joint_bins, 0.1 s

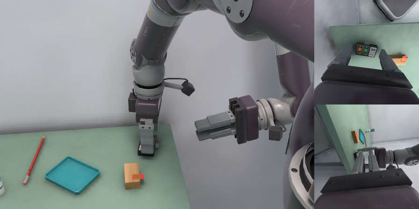R joints 25 58 73 72 -67 -89 68, 363 -106 95, 71 68 -18, 12 13 98, 16. L joints -33 80 5 57 0 38 61, 490 -86 35, -1 1 -100, -47 88 1, 80. Torso joints 842. Camera 87 482 572, 47 -70 -54, -83 -56 0

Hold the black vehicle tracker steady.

128 128 128 128 128 128 128 43 128 132 128 125 128 128 128 217 128
